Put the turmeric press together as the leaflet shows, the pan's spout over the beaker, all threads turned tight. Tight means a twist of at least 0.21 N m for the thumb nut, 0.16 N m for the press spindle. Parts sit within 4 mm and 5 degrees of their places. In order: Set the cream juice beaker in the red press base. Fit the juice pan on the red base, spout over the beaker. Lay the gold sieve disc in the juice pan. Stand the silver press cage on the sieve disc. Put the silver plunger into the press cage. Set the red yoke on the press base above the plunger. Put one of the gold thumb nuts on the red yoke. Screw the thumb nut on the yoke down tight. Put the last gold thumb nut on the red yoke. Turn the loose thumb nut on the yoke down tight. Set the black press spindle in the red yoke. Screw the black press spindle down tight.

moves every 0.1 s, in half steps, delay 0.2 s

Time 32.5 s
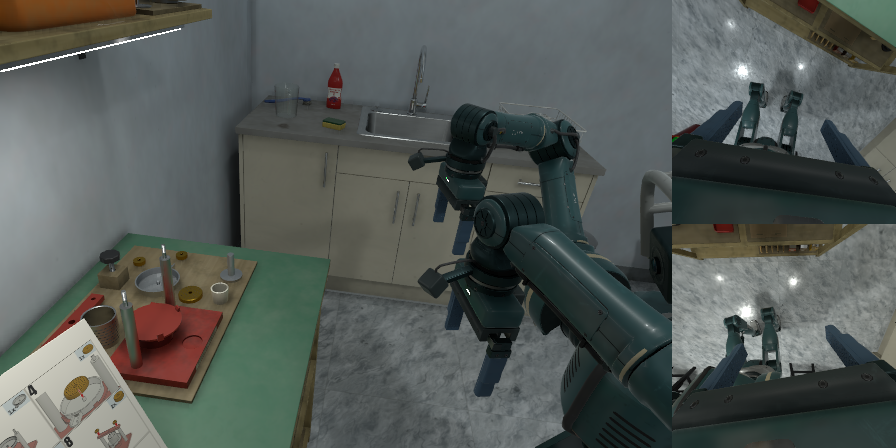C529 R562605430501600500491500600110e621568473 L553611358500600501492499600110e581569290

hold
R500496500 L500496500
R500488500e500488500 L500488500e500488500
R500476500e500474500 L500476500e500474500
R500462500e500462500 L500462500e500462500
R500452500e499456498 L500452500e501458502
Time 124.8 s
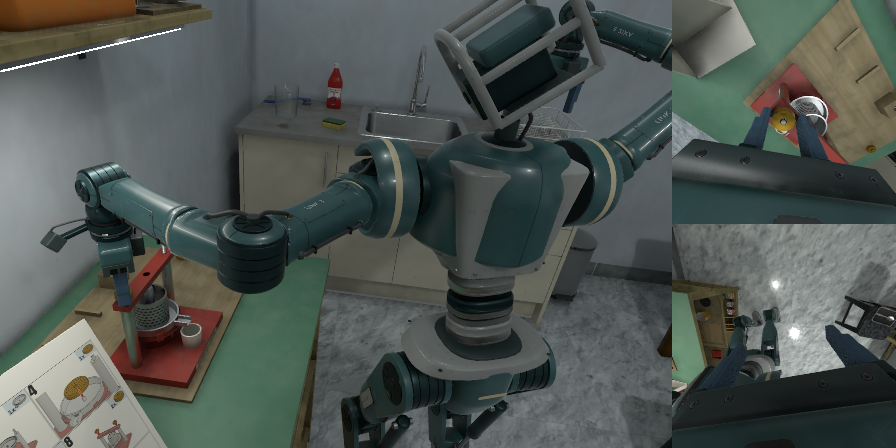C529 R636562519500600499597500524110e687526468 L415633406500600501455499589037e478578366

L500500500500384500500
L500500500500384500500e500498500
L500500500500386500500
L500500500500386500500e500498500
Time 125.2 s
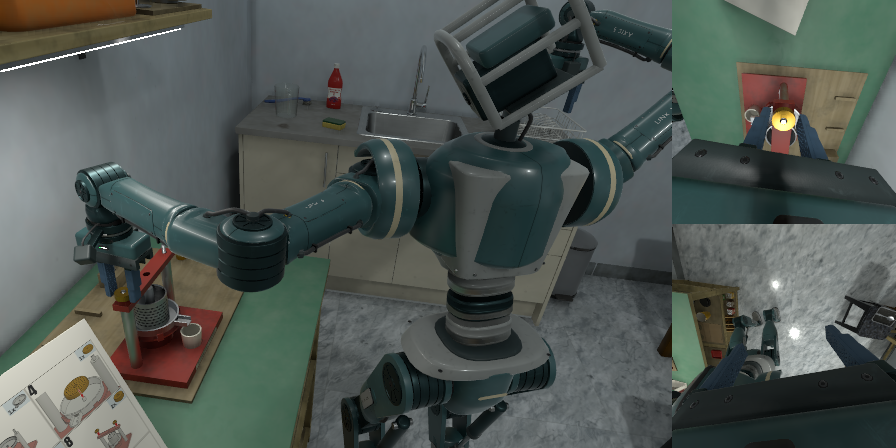C529 R636562519500600499597500524110e687526468 L415633406500600501401500516037e478578366

L500500500500384500500
L500500500500384500500
L500500500500384500500e500498500
L500500500500384500500
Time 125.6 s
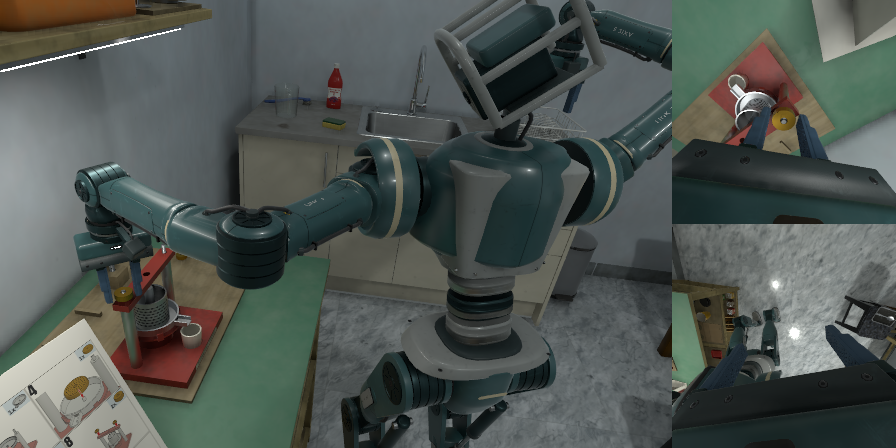C529 R636562519500600499597500524110e687526468 L415633406500600501422501438037e478577366

L500500500500384500500
L500500500500384500500e502490500
L500500500500384500500
L500500500500384500500e500498500
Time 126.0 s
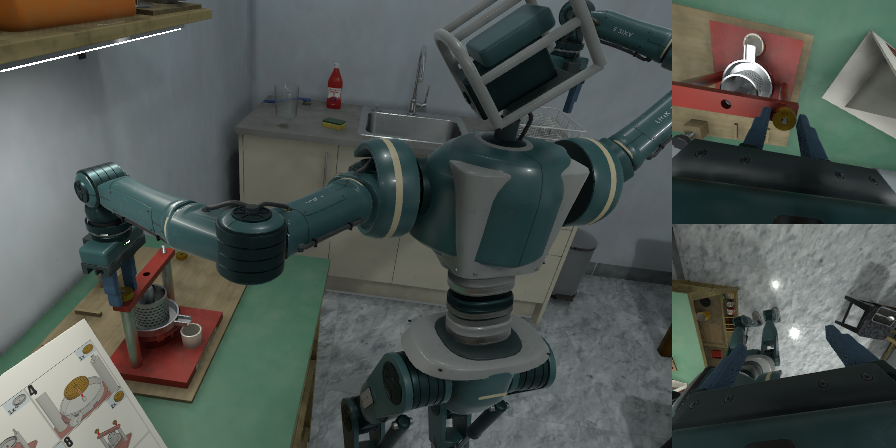C529 R636562519500600499597500524110e687526468 L415633406500600501494501400037e478575366

L500500500500384500500
L502500500500386500500e498494502
L502500500498386500500
L500500500500384500500e502492500
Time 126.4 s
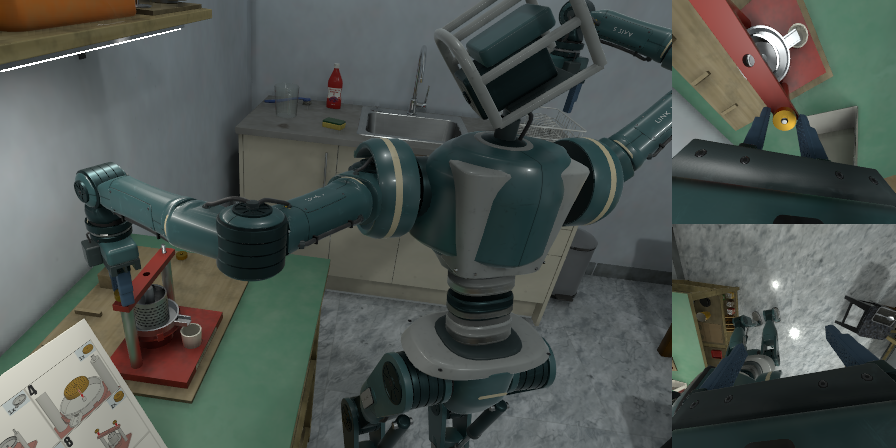C529 R636562519500600499597500524110e687526468 L415633406500600501570501429037e478574366

L500500500500384500500
L500500500500384500500e498496502
L500500500500392500500
L500500500500430500500
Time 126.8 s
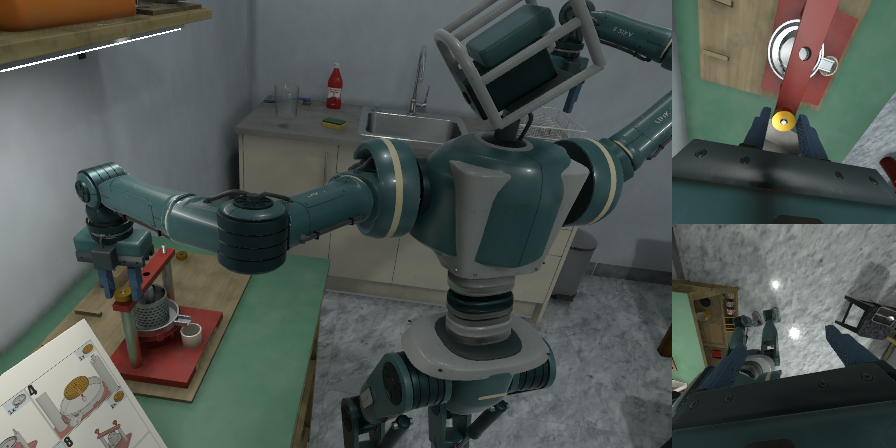C529 R636562519500600499597500524110e687526468 L415633406500600501600500505037e478572367

hold
hold
L500500500500500500481
hold
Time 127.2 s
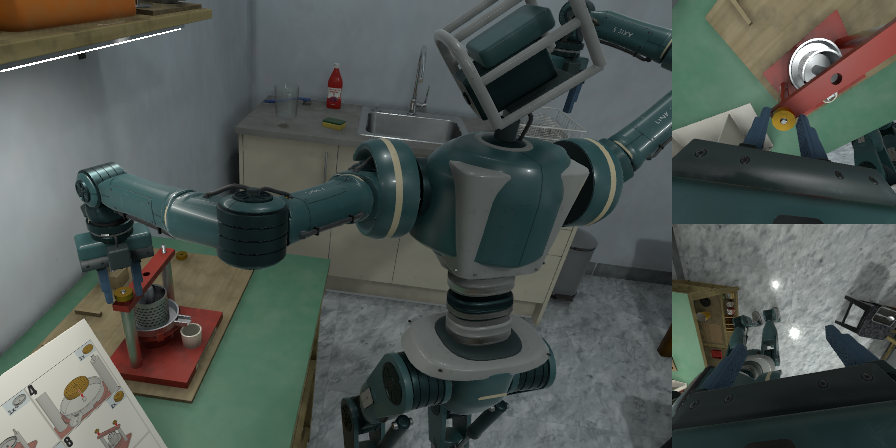C529 R636562519500600499597500524110e687526468 L415632406500600500584500554037e478570367

hold
hold
L500500500500508500500
L500500500500548500500
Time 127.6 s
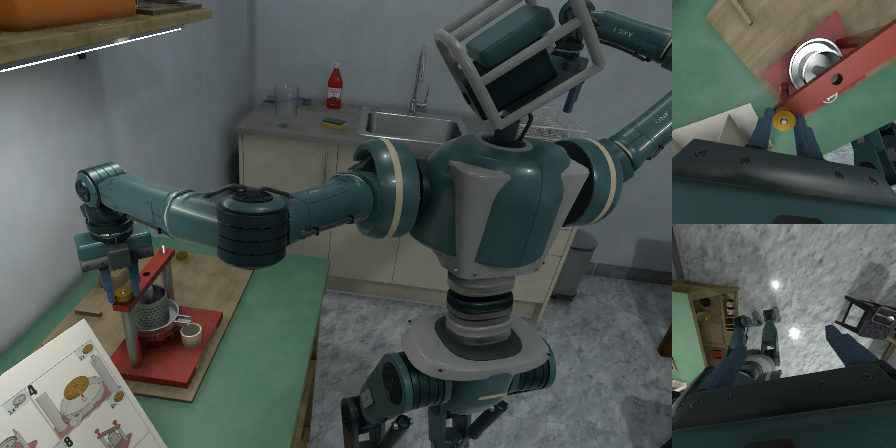C529 R636562519500600499597500524110e687526468 L415632406500600500584500554029e478570367

L500500500500590500500e500512498
L500500502500610500500
L500500502500614500500e500512498
L500500502500616500500
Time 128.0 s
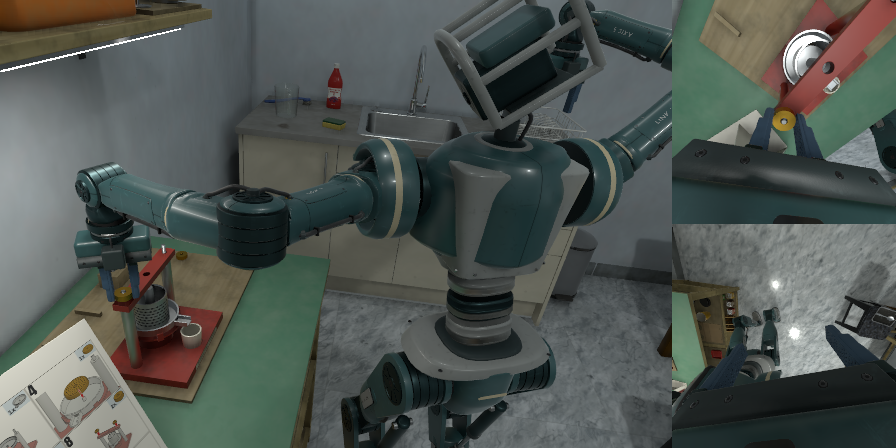C529 R636563519500600499597500524110e687526468 L415633406500600500597500524029e478571367

L500500500500616500500e500512498
L500500500500616500500
L500500500500616498500e498512500
L500500500500616498500
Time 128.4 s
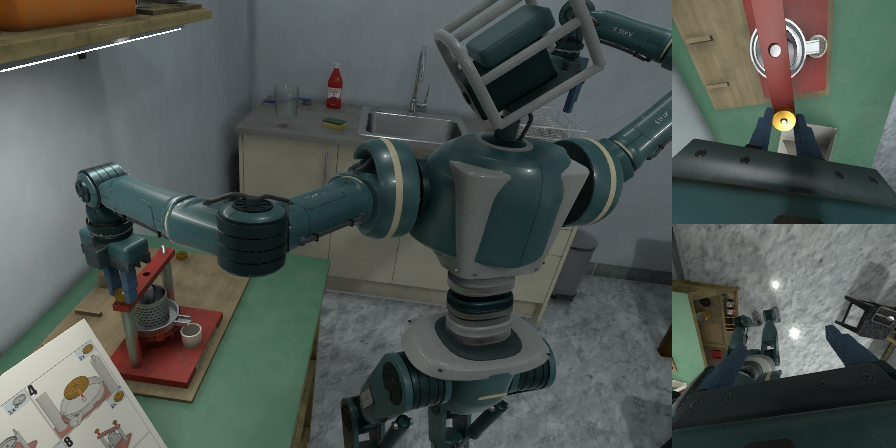C529 R636562519500600499597500524110e687526468 L415633406500600501583501444029e478573366

L500500502500616500500e498510500
L500500502500616500500
L500500500500616500500e496508502
L500500500500616500500
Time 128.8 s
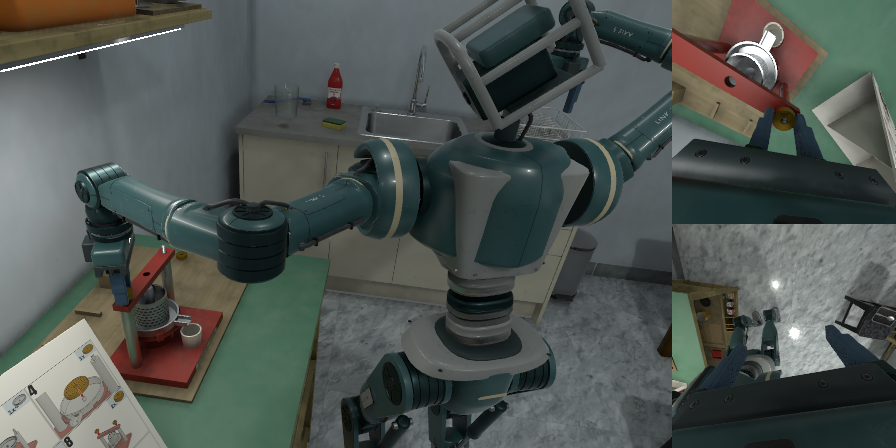C529 R636562519500600499597500524110e687526468 L415633406500600501514501401029e478575366

L500500500500616500500e502508498
L500498500500616500500
L500498500500616500500e502506498
L500498500500616500500
